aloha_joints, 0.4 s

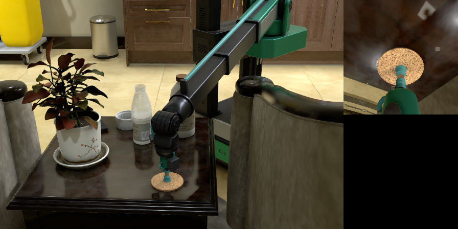R joints 69 81 294 282 0 -81 -69, 426 -974 473, 0 0 -100, 0 100 0, 40. Torso joints 326. Camera 1272 -1681 1202, -69 59 -42, 66 75 -2
[1.202, 1.420, 0.294, 0.282, 0.000, -1.420, -1.203, 1.00, 0.326]

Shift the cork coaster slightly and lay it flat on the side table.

[1.202, 1.420, 0.294, 0.282, 0.000, -1.420, -1.203, 0.00, 0.326]
